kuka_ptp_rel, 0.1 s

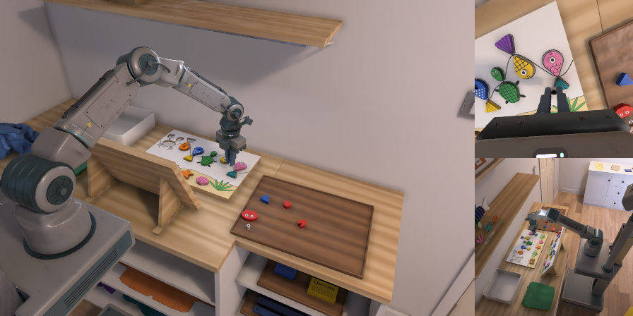R joints -2 64 -30 75 35 50 -20, 660 -164 79, 0 0 -100, -29 -96 0, 11. Torso joints 612. Base. Camera -266 -629 861, 73 34 -59, 44 -90 2

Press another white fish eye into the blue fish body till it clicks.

PTP_REL {A1 -2.64, A2 0.58, A3 -0.89, A4 -0.91, A5 1.05, A6 0.62, A7 1.61}
GRIP(0.0)
